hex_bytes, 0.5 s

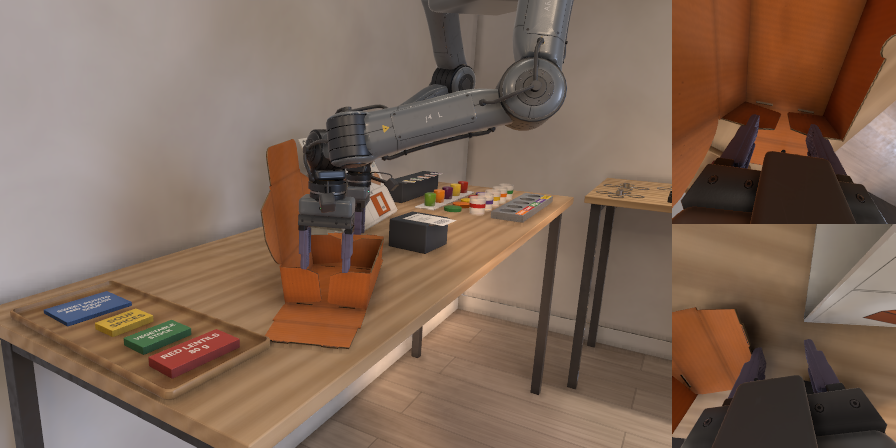R 61 362 1369, 0 100 0, 19 0 98, 54. L -14 314 958, -2 100 0, 98 2 -18, 66. Base. Camera 402, 0 24 97, 100 -2 0

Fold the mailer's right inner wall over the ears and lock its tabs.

7FB66A7058337FB7F769F800800800800800800456800800800
